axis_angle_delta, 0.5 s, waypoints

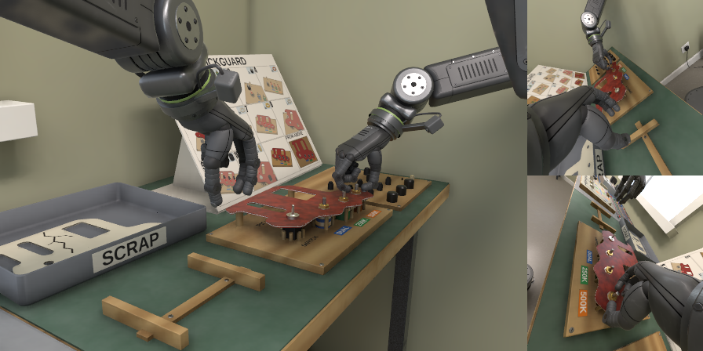R 465 -126 30, 2 7 -100, 24 97 7, 12, tips 14 22 90, 14 57 91, 6 37 62, -8 34 55, -18 33 50. L 383 178 108, 0 0 -100, -38 92 0, 40, tips 13 -13 104, 20 -66 105, 6 -65 105, -8 -34 56, -18 -33 50. Base. Camera -68 461 273, 78 -57 -26, -59 -81 1

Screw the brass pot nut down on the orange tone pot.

right position: -0.1 0.0 -0.1; rotation: 0.01 -0.01 1.00 25.0; gripper: 0.6; thumb: 0.0 0.5 0.1; index: 0.0 -0.6 0.1; middle: 0.0 0.0 0.0; ring: 0.0 0.0 0.0; little: 0.0 0.0 0.0
left position: 0.0 0.0 0.0; gripper: 3.9; thumb: 0.0 0.0 0.0; index: 0.0 0.1 0.0; middle: 0.0 -0.1 0.0; ring: -0.1 0.0 0.0; little: 0.0 0.0 0.0
base: 0.0 0.0 0.0
